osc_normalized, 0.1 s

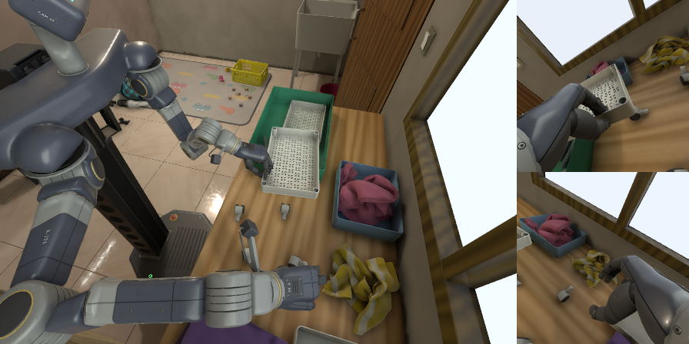R 615 -331 227, 4 34 -94, 99 14 9, 52, tips 15 13 124, 24 80 125, 7 80 125, -10 40 66, -21 39 60. L 505 13 152, 33 -9 -94, -94 -9 -32, 0, tips 15 -40 123, 23 -51 125, 7 -53 125, -10 -43 55, -22 -42 51. Base. Camera 547 -509 788, -7 64 -76, 99 12 1

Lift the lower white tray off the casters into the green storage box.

[0.000, 0.000, 0.000, 0.000, 0.000, 0.000, -0.09, 0.000, 0.000, 0.000, 0.000, 0.000, 0.000, 0.000, 0.000, 0.000, 0.000, 0.000, 0.000, 0.000, 0.000, 0.000, 0.017, 0.152, 0.002, -0.003, 0.002, -0.009, 1.00, 0.000, 0.000, 0.000, 0.000, 0.000, 0.000, 0.000, 0.000, 0.000, 0.000, 0.000, 0.000, 0.000, 0.000, 0.000, 0.000, 0.000, 0.000]
